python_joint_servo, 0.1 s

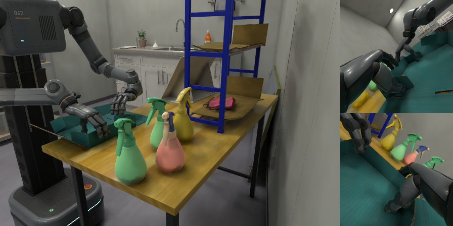R joints 3 22 -42 100 -17 -47 49, 540 -76 31, 24 6 -97, 95 17 25, 93, tips 17 -8 123, 29 101 125, 6 102 125, -18 102 121. L joints 1 27 -15 96 103 -51 -82, 505 81 51, 27 -62 -73, -30 67 -68, 59, tips 16 -8 124, 27 -84 125, 6 -84 124, -16 -84 121. Torso joints 679. Base. Camera 1250 -614 413, -53 78 -34, 83 55 -1
right.servo_j([0.059, 0.385, -0.732, 1.748, -0.293, -0.821, 0.851])
right.gripper.move(0.093)
right.move_thumb(0.017, -0.008, 0.123)
right.move_index(0.029, 0.101, 0.125)
right.move_middle(0.006, 0.102, 0.125)
right.move_ring(-0.018, 0.102, 0.121)
left.servo_j([0.017, 0.465, -0.256, 1.670, 1.801, -0.890, -1.430])
left.gripper.move(0.059)
left.move_thumb(0.016, -0.008, 0.124)
left.move_index(0.027, -0.084, 0.125)
left.move_middle(0.006, -0.084, 0.124)
left.move_ring(-0.016, -0.084, 0.121)
torso.move(0.679)
base.move(0.000, 0.000, 0.000)

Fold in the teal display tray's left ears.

right.servo_j([0.048, 0.379, -0.738, 1.708, -0.327, -0.785, 0.864])
right.gripper.move(0.079)
right.move_thumb(0.016, -0.003, 0.124)
right.move_index(0.028, 0.092, 0.128)
right.move_middle(0.006, 0.103, 0.125)
left.servo_j([0.072, 0.417, -0.306, 1.633, 1.751, -0.845, -1.403])
left.gripper.move(0.058)
left.move_thumb(0.017, -0.010, 0.123)
torso.move(0.678)
